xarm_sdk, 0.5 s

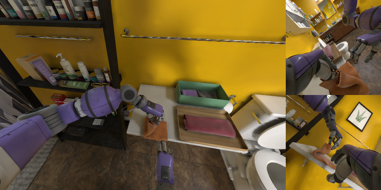R 329 -47 18, 72 0 -69, 69 0 72, 44, tips 15 17 124, 24 77 126, 6 76 125, -10 40 66. L 440 -15 83, 0 -18 -98, -1 98 -18, 1, tips 15 -36 126, 25 -52 126, 6 -52 127, -10 -43 56. Base. Head 9 45. Camera 174 13 534, 70 11 -70, 16 -99 0
right.set_servo_cartesian([328.9, -47.3, 18.3, 133.9, 0.1, 90.2])
right.set_gripper_position(391)
right.move_thumb(14.8, 17.3, 124.4)
right.move_index(23.7, 76.7, 125.6)
right.move_middle(6.3, 76.2, 125.1)
right.move_ring(-10.3, 39.9, 65.7)
left.set_servo_cartesian([440.5, -14.8, 82.5, -169.8, -0.1, -179.6])
left.set_gripper_position(12)
left.move_thumb(14.8, -35.9, 125.9)
left.move_index(24.6, -52.2, 126.2)
left.move_middle(6.4, -52.2, 127.1)
left.move_ring(-9.9, -43.5, 55.9)
base.move(0.0, 0.0, 0.0)
head.move(9.2, 44.6)

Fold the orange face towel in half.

right.set_servo_cartesian([328.8, -47.3, 18.3, 133.9, 0.1, 90.3])
right.set_gripper_position(396)
right.move_thumb(14.9, 17.4, 124.4)
right.move_index(23.7, 76.7, 125.5)
right.move_middle(6.2, 76.3, 125.0)
right.move_ring(-10.4, 39.8, 65.7)
left.set_servo_cartesian([441.0, -49.6, 50.6, -179.6, 0.1, -179.7])
left.set_gripper_position(0)
left.move_thumb(16.1, -57.2, 118.8)
left.move_index(21.7, -43.2, 123.0)
left.move_middle(5.6, -42.1, 121.9)
left.move_ring(-9.9, -43.5, 55.8)
base.move(0.1, 0.0, 0.0)
head.move(9.3, 44.6)
